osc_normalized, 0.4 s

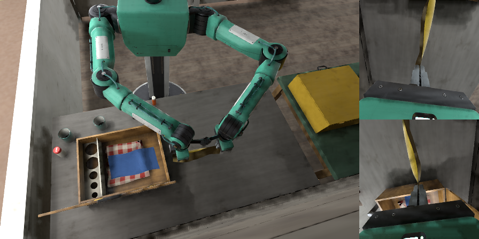R 703 96 192, 0 0 -100, 99 15 0, 2. L 672 282 190, 0 -1 -100, -99 -15 1, 2. Base. Camera 990 28 1092, -45 8 -89, 7 100 6

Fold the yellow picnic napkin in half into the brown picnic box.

[0.078, -0.302, 0.321, 0.018, -0.081, 0.011, 0.95, 0.068, -0.303, 0.316, 0.023, -0.080, 0.009, 0.95, 0.000, 0.000, 0.000]
